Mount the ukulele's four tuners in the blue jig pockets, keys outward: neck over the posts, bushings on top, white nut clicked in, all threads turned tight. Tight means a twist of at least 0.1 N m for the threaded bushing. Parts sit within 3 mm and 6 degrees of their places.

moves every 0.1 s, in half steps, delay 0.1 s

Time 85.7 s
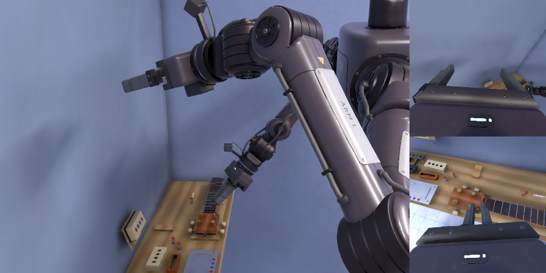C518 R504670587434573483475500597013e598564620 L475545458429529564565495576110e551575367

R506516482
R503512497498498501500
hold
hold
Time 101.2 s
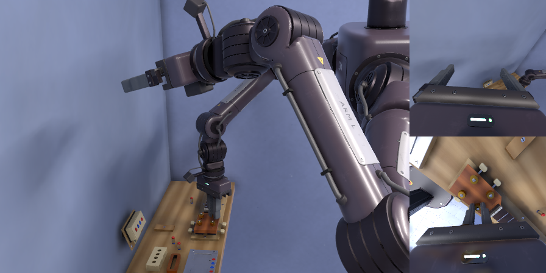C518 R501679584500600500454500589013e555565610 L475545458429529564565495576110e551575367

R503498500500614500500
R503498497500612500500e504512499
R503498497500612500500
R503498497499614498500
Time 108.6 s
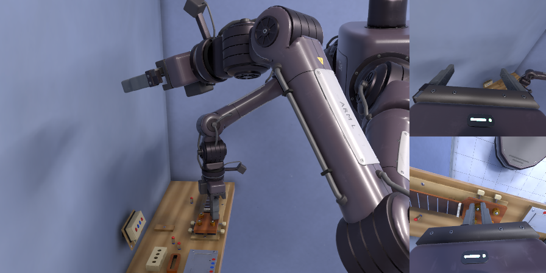C518 R501680584500600500500500400013e563579610 L475545458429529564565495576110e551575367

R502498499500618500500
R502498499500610500512
R502498499498572501500
R502498499498528501500
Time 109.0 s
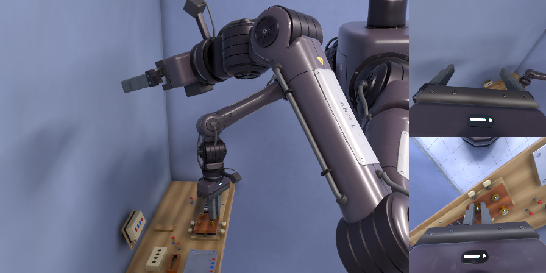C518 R501680584500600500432500426014e564581609 L475545458429529564565495576110e551575367

hold
hold
R503500500500500500500
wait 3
R502498499500450500500
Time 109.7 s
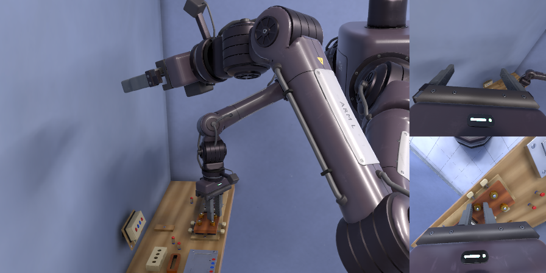C518 R501680584500600500430500428025e564581609 L475545458429529564565495576110e551575367

R502498499500400500500
R503498500500384500500e486484501
R503498500500382500500
R503498500500382500500
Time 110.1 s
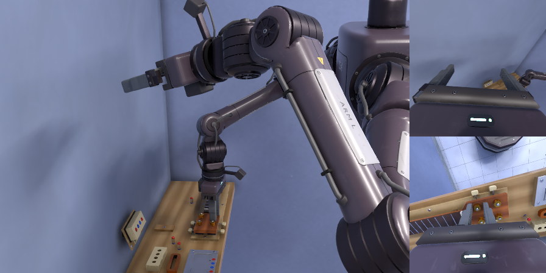C518 R501680584500600500493500400025e563578610 L475545458429529564565495576110e551575367

R502498499500382500500
R502498499501380502500e487484500
R502498499501380502500
R501500502500382500500
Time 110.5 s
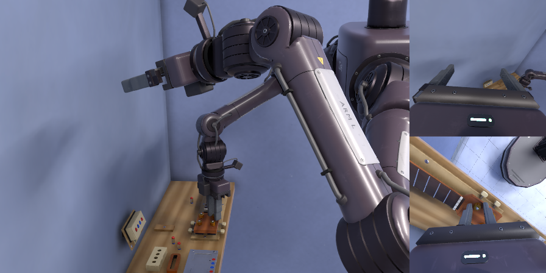C518 R501680583500600500574500433025e561575610 L475545458429529564565495576110e551575367

R501500502500382500500
R503498500500382500500
R503498500500382500500e486482499
R502498499500382500500
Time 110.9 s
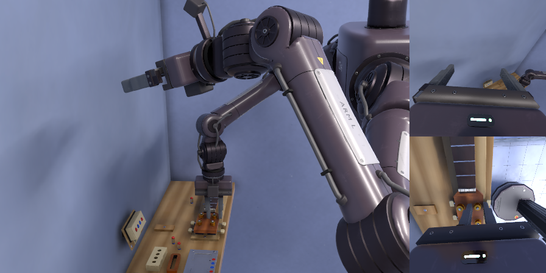C518 R501680584500600500599500515025e559572610 L475545458429529564565495576110e551575367

R502498499501382502500
R502500499501382502500
R503498500500382500500
R502498499500380500500e485480497
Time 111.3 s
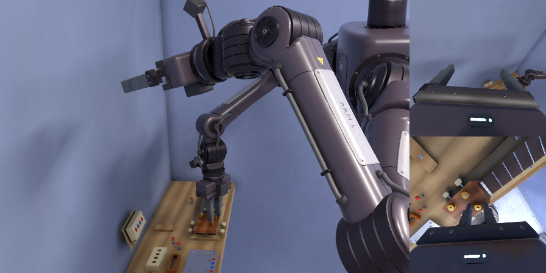C518 R501680584500600500550500586025e557569610 L475545458429529564565495576110e551575367

R503498500500380500500
R503498500500382500500
R503498500500382500500
R503500500500382500500
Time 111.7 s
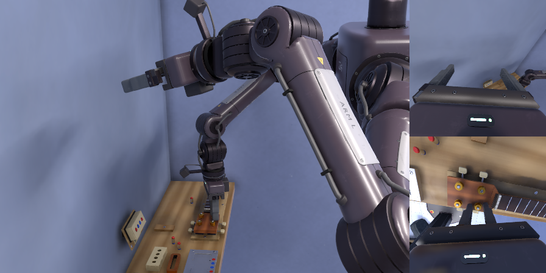C518 R501680584500600500463500593025e555565610 L475545458429529564565495576110e551575367

R502498499500390500475e481480492
R502498499500432500500
R500498500500476500500
hold
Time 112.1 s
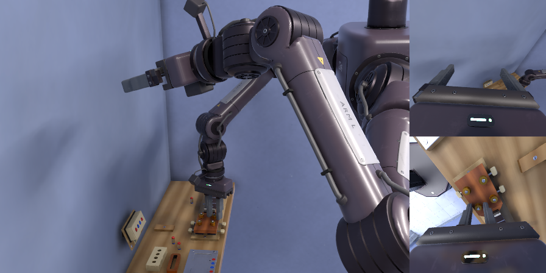C518 R501680583500600500415500553025e552562609 L475545458429529564565495576110e551575367

hold
hold
hold
hold
R503498500500508500500
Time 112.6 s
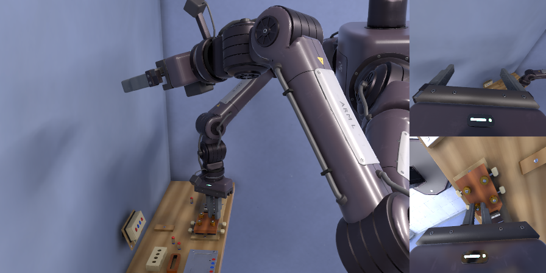C518 R501680584500600500415500553014e552562609 L475545458429529564565495576110e551575367

R503498500500550500500
R503498500500594500500
R503500500500614500500
R503500500500618500500
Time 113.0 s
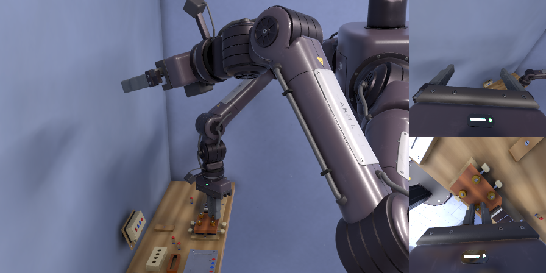C518 R501680584500600500440500580014e554564609 L475545458429529564565495576110e551575367

R504498499500618500500
R503498497500618500500e504514499
R503500497500618500500
R503498497500618500500
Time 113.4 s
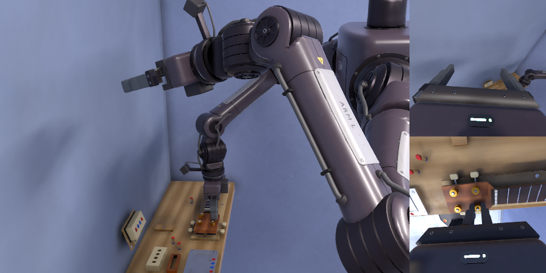C518 R501680584500600500535500594014e557569610 L475545458429529564565495576110e551575367

R503498497500618500500
R503500497500618500500
R503500497500620500500
R502498496498620501500e503512497
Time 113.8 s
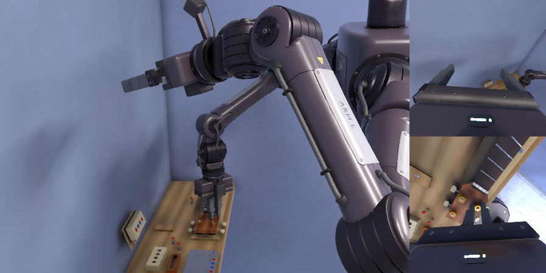C518 R501680584500600500595500532014e560573610 L475545458429529564565495576110e551575367

R502498496498618501500
R500498497497618500500
R502500499499618498500
R502500499500618500500
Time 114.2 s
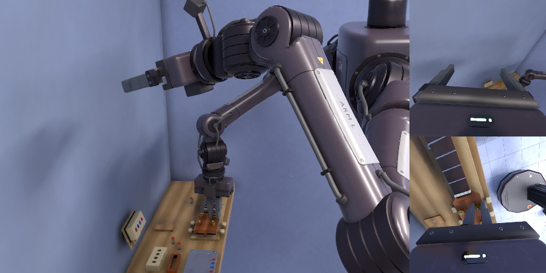C518 R501680584500600500584500445013e561576610 L475545458429529564565495576110e551575367

R502500499500618500500e503512497
R502500499500618500500
R502500499500618500500
R502500499498620501500
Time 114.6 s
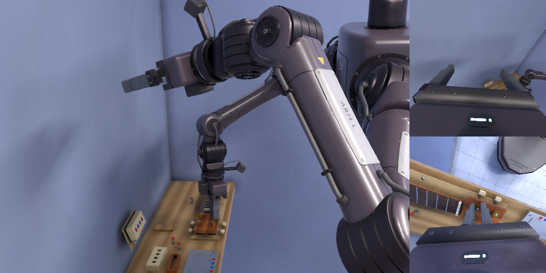C518 R501680584500600500510500401013e563579610 L475545458429529564565495576110e551575367

R502500499498620501500
R502498499500610500500e501512494
R502498499500568500500
R502498499498524501500
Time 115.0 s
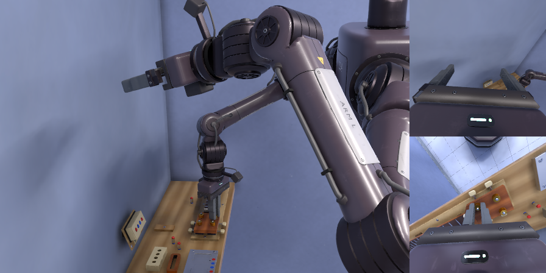C518 R501680584500600501434500425013e564581609 L475545458429529564565495576110e551575367

hold
hold
R502498499500500500512
hold
hold
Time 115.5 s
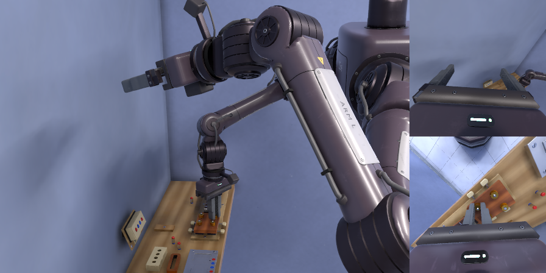C518 R501680584500600500430500428013e564581609 L475545458429529564565495576110e551575367

hold
hold
hold
R503500500500474500500
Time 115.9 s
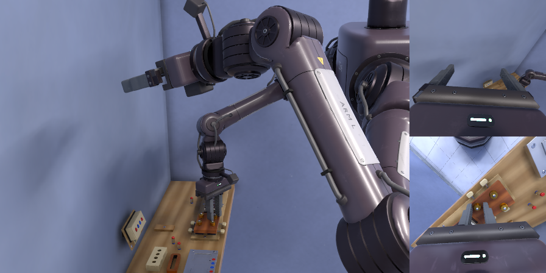C518 R501680584500600500430500428025e564581609 L475545458429529564565495576110e551575367

R503500500500426500500
R502498499500392500500
R502498499500382500500
R503498500500382500500e486482501
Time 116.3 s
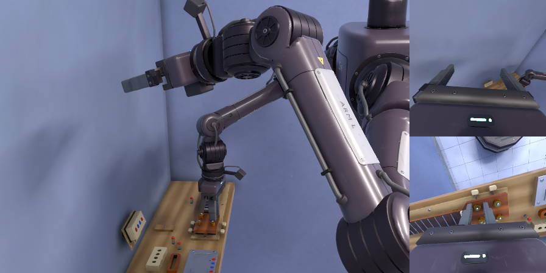C518 R501680583500600500493500400025e563579610 L475545458429529564565495576110e551575367

R503498500500382500500
R500498500501382502500
R502500499500380500500
R503498500500380500500
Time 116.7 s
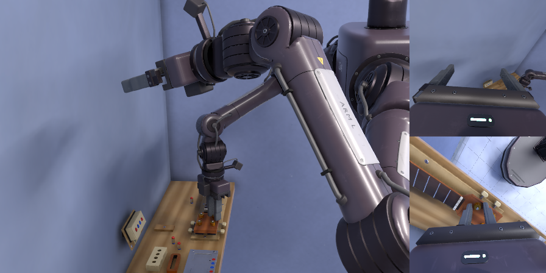C518 R501680584500600500574500432025e561576610 L475545458429529564565495576110e551575367

R503498500500382500500e487482500
R503498500500382500500
R502498499501382502500
R502500499500382503500
